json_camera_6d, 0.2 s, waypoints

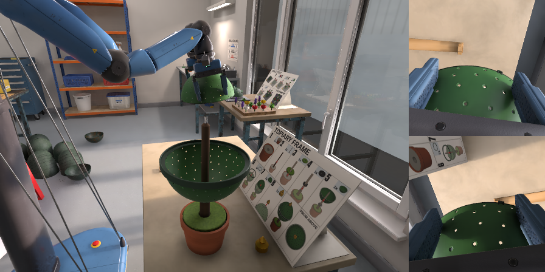R 30 -158 897, 19 92 35, -97 24 -10, 94. L -14 -242 1096, 16 86 48, 97 -23 10, 94. Base. Camera 595, 1 -92 -39
{"right": {"position": [0.030, -0.158, 0.897], "rotation": [0.172, 0.317, -0.933, -0.966, 0.239, -0.097], "gripper": 0.094}, "left": {"position": [-0.014, -0.242, 1.096], "rotation": [-0.195, -0.445, 0.874, 0.967, -0.234, 0.097], "gripper": 0.094}, "base": [0.000, 0.000, 0.000]}

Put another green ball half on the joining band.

{"right": {"position": [0.026, -0.189, 0.894], "rotation": [0.172, 0.350, -0.921, -0.968, 0.233, -0.092], "gripper": 0.094}, "left": {"position": [-0.011, -0.265, 1.075], "rotation": [-0.193, -0.412, 0.891, 0.966, -0.237, 0.099], "gripper": 0.094}, "base": [0.000, 0.000, 0.000]}
